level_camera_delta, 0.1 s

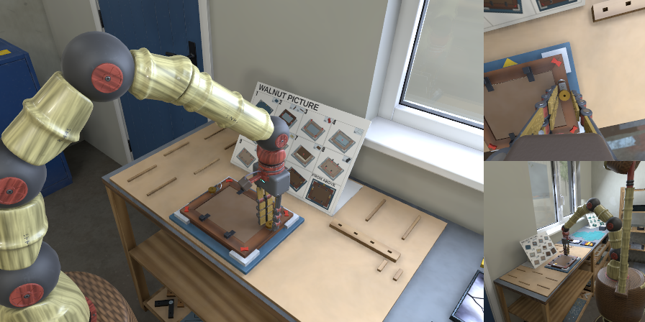R 65 742 755, 1 100 0, 60 -1 -80, 29. Camera 1597, -1 58 81, 100 2 0

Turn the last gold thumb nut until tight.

R500500500500478500500
